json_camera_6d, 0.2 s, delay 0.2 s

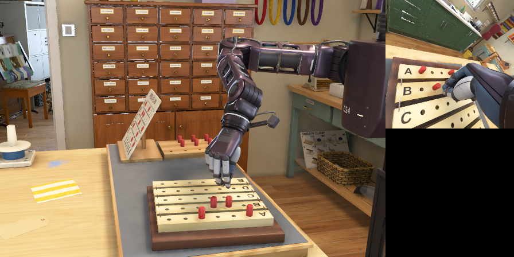R 74 118 902, -2 96 27, -56 22 -80, 0, tips 13 36 104, 20 44 105, 5 43 105, -8 34 51, -18 34 46. Base. Camera 480, 2 -96 -27
{"arm": {"position": [0.074, 0.118, 0.902], "rotation": [0.830, 0.165, -0.532, -0.557, 0.216, -0.802], "gripper": 0.000, "thumb": [0.013, 0.036, 0.104], "index": [0.020, 0.044, 0.105], "middle": [0.005, 0.043, 0.105], "ring": [-0.008, 0.034, 0.051], "little": [-0.018, 0.034, 0.046]}, "base": [0.000, 0.000, 0.000]}

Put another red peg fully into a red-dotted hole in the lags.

{"arm": {"position": [0.048, 0.072, 1.014], "rotation": [0.638, 0.215, -0.740, -0.770, 0.162, -0.617], "gripper": 0.022, "thumb": [0.013, 0.022, 0.104], "index": [0.021, 0.057, 0.106], "middle": [0.005, 0.056, 0.105], "ring": [-0.008, 0.033, 0.054], "little": [-0.018, 0.033, 0.050]}, "base": [0.000, 0.000, 0.000]}
